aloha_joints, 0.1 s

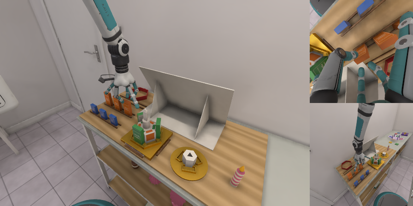R joints 2 49 107 0 24 4, 555 -12 119, 0 0 -100, 100 -10 0, 38, tips 0 -27 146, 112 -36 129, 16 21 146, -16 23 146, -113 -37 129. Torso joints 874. Base. Camera 107 -462 497, 71 44 -55, 52 -86 -2
[0.026, 0.855, 1.861, 0.000, 0.427, 0.069, 0.24, 0.000, -0.027, 0.146, 0.112, -0.036, 0.129, 0.016, 0.021, 0.146, -0.016, 0.023, 0.146, -0.113, -0.037, 0.129, 0.874, 0.000, 0.000, 0.000]

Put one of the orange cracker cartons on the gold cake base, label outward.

[0.026, 0.903, 1.842, 0.000, 0.398, 0.070, 0.20, 0.000, -0.023, 0.146, 0.113, -0.036, 0.129, 0.013, 0.019, 0.146, -0.015, 0.020, 0.146, -0.113, -0.037, 0.129, 0.874, 0.000, 0.000, 0.000]
